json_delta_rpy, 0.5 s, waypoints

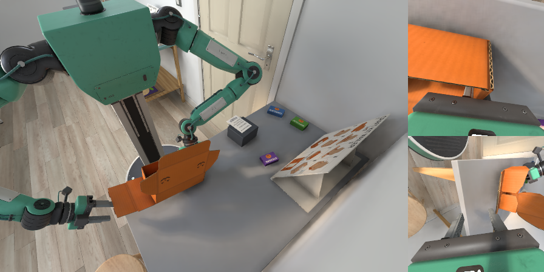R 419 -286 856, 19 71 -68, -13 70 70, 59. L 436 96 803, 54 -21 -81, 3 97 -23, 9. Base. Camera 848 -106 1557, -56 35 -75, 58 81 -5

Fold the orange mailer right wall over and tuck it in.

{"right": {"position": {"x": 1.8, "y": 43.2, "z": 4.4}, "rotation": {"roll": 0.1, "pitch": 0.0, "yaw": 0.0}}, "left": {"position": {"x": -0.7, "y": -5.5, "z": -2.4}, "rotation": {"roll": 12.6, "pitch": -0.5, "yaw": 0.0}, "grip": 0.00}, "base": {"forward": 0.6, "left": -0.7, "turn_left": 0.0}}
